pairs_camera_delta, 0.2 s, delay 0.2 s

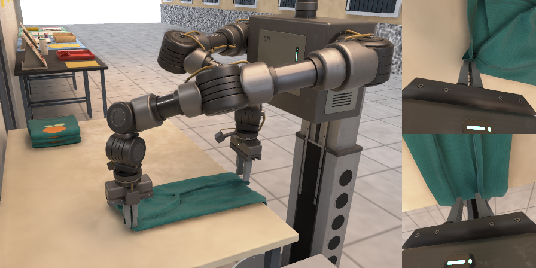R 132 126 1131, -3 92 40, -42 -37 83, 29. L -183 230 941, -1 93 37, 91 -14 39, 4. Base. Camera 583, 1 -93 -36

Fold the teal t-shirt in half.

R: position x=+13 y=+15 z=-31 rotation rx=-5.7 ry=+1.0 rz=-2.7 grip=+3 | L: position x=+0 y=+0 z=+0 grip=-4
